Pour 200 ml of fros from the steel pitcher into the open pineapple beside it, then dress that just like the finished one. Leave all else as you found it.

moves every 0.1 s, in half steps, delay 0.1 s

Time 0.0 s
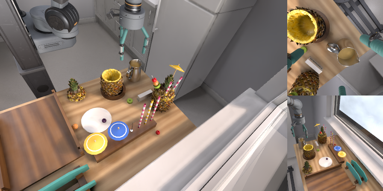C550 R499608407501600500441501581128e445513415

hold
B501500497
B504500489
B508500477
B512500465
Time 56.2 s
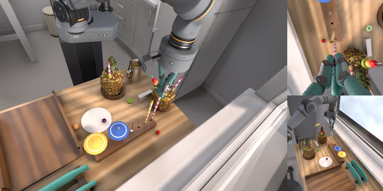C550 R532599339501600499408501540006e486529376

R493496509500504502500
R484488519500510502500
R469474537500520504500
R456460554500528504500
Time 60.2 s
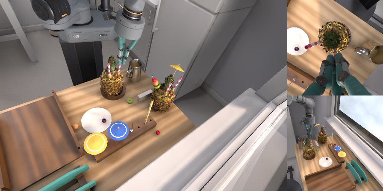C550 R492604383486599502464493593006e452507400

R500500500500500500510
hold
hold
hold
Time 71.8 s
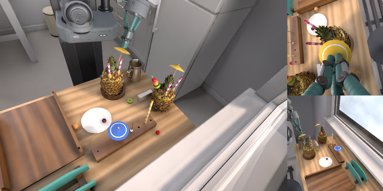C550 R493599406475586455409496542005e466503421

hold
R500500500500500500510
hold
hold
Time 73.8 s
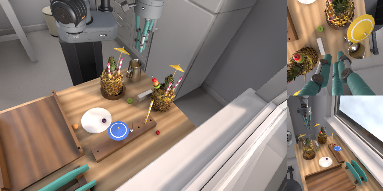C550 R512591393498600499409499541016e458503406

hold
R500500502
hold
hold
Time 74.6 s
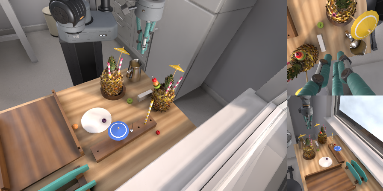C550 R513591392500600500409500542016e458503406

B494521458
B491527446
B489533437
B487536431
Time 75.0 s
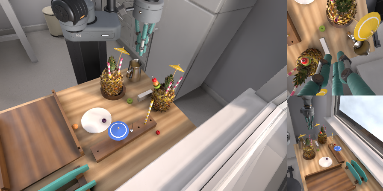C550 R511591388500600500414500552016e458503407

B484536427
B481534428
B481531431
B482528437
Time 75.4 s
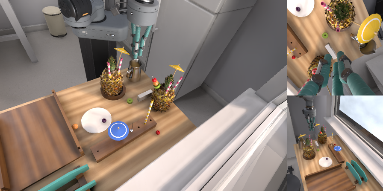C550 R505591382500600500429500571016e458503415

B483522446
B486516459
B491511472
B495505486
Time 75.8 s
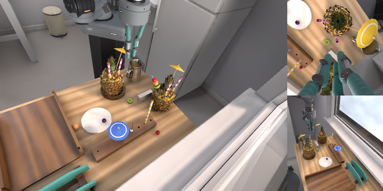C550 R499591381500600500441500580016e457503420

hold
hold
hold
hold
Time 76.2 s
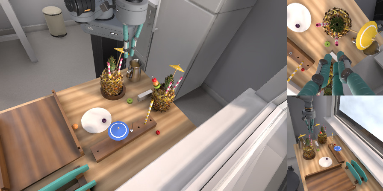C550 R498591381500600500442500581016e457503420

hold
hold
hold
R501504490500508500500
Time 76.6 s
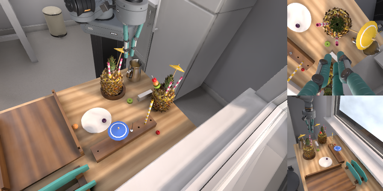C550 R498591381500600500442500581016e457503420

R504510478500516500500
R509518461500528500500
R514526445500542500500
R516534426500556500500
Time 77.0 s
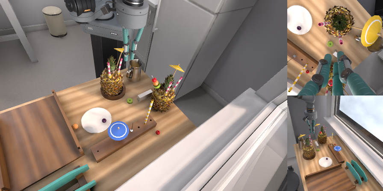C550 R499594375500600500456500590016e461505414

R519540414498566500497
R521542408498570500497
R519542408498570500497
R519542408498572498500
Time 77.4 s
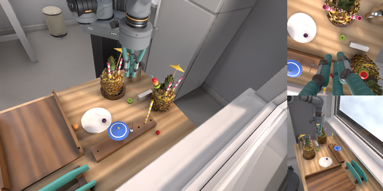C550 R503602357499600501503499600013e471514399

R520542406498572498500
R520542404496572500500
R520542406496572500500
R520536420496562500500
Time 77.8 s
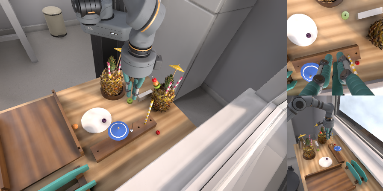C550 R507612337499600501554499584013e480528383

R515530435498550500500
R510520453498534500500
R508512469496522500500
R505504486496510498500
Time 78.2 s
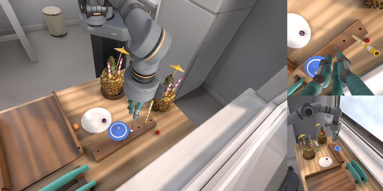C550 R510618324499600501579500561013e485538376

hold
hold
hold
R500508498
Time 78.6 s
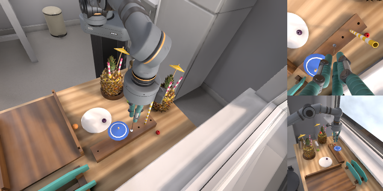C550 R510618323500600500581500559013e485538376

R498516498
R496528498
R498536498
R498542500
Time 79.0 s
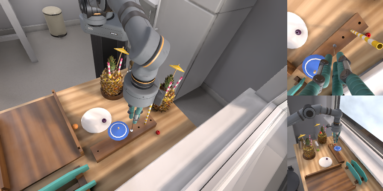C550 R510622323500600500581500559013e484540375

R500542500498500500500
R500536500
R500528500
R500516498
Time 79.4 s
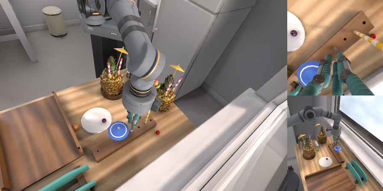C550 R510631323500600499581500559013e484543374

R500510500
R500506500
hold
hold
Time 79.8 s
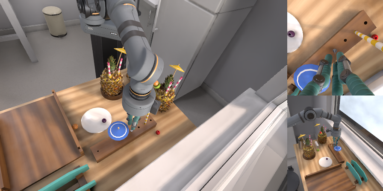C550 R510633323500600499581501559013e484543374

R500498500500500500487
hold
R500500500
hold
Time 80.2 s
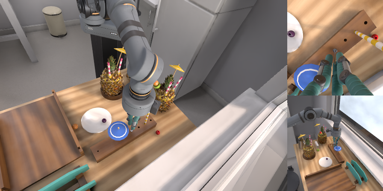C550 R510633323500600499581500559007e484543374

R500500500
R500492500
R500480500
R500464500
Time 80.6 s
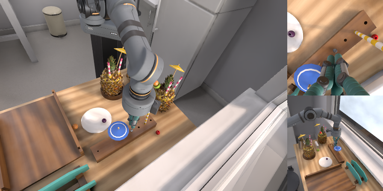C550 R510632323500600499581500559002e484542374

R500454500
R500460500
R500474500
R498488500
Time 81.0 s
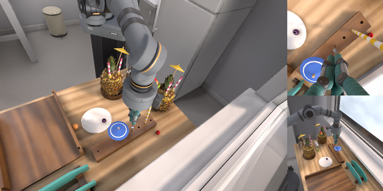C550 R510623323500600499581500559002e484539375

hold
hold
hold
R495496506500504498500
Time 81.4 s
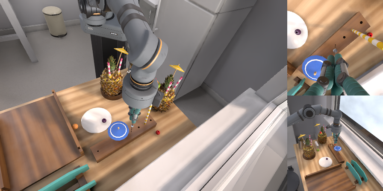C550 R510622323500600499581501559002e484539375

R485492515502508496500
R469482533501518492500
R456474548503526490500e431444540
R441466563503532486500
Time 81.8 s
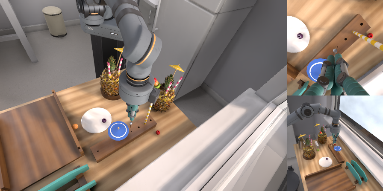C550 R505620328504600499586497551002e475530381

R433462570505536486500
R432462572507538485500
R434462574509538485500
R432462574511538485500
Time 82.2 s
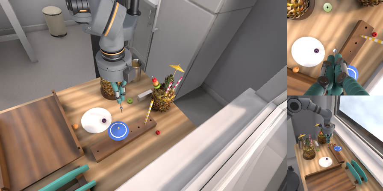C550 R491612342515599499595486526002e456515395

R430460576513540483500
R432460576513538483500
R432460574513536485500
R432460574515538487500
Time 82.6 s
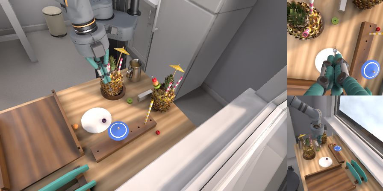C550 R476603358527596499596473497002e439506412

R432460574517538485500
R432462572517536485500
R435464570517534485500
R449476562517534487500
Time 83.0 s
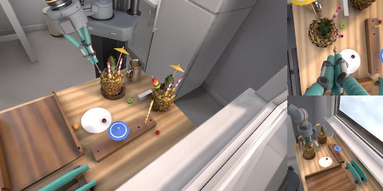C550 R461595374538593500588464467002e427501429

R464492553519534486500
R485512537517530487500
R502526522515524489500
R509528509511516493500
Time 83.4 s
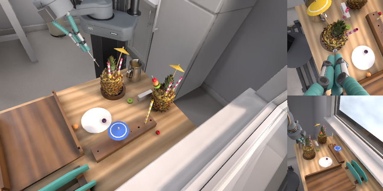C550 R455595385547588500573461444002e422501434

R510522501506510498500
R508512499
R502502502500502500500
hold
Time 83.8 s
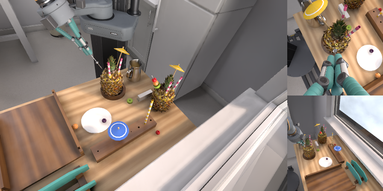C550 R457599385549587501568462437002e422501433

R500500500
hold
R504500498
R504502496
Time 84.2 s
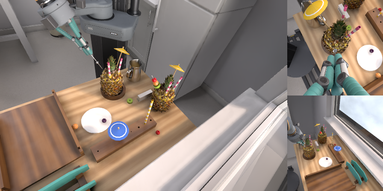C550 R457599385549587501568462437002e423501433

R506506496
R508508495
R508512497
R506514498
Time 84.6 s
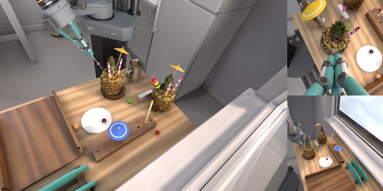C550 R458600384549587501568462437002e423501431

R506514498
R508516499
R510518501498500500500
R510518501
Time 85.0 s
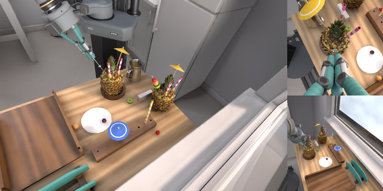C550 R460604384549587501568462437002e424502428

R508514501
R506508500
R502504500
hold
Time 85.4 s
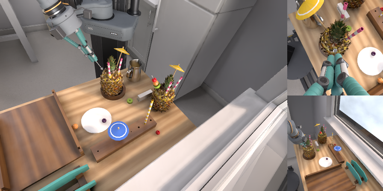C550 R462606384549587500568462437002e424502427

hold
hold
R500500500500500500510
R500500500500500500507
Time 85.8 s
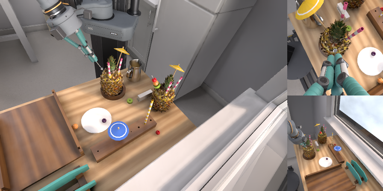C550 R462607384549587500568462437003e424502427

hold
hold
hold
hold
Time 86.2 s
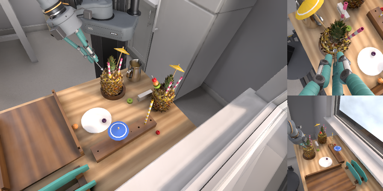C550 R462607384550587500568462437013e424502427

hold
hold
hold
hold
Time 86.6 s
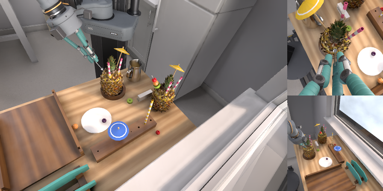C550 R462607384549587500568462437013e424502427

hold
hold
R498494500
R492486499
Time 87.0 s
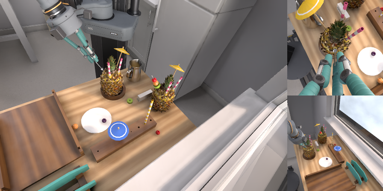C550 R462606384550587500568462437013e424502427

R486474499
R482466497
R479462488
R478464472500498504500
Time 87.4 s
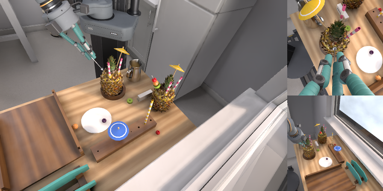C550 R459601384549587500568462437013e423501430

R481474445499496508500
R492484424497496510530
R509494415497496510500
R529500417495494512500
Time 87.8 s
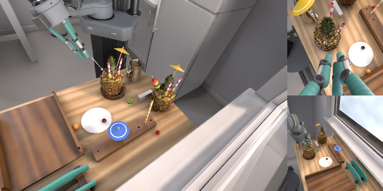C550 R455595371544590500571465440014e425503422

R553502431495494514500
R574502450495494514500
R591502464493494515500
R602500470493494515500
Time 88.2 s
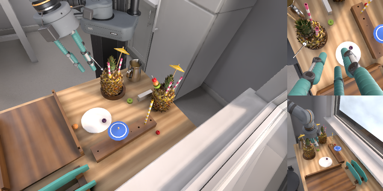C550 R468595358535594500578471444043e437505411

R606502473495494514500
R601508478495494514500
R585524489495494512500
R568540502495494512500
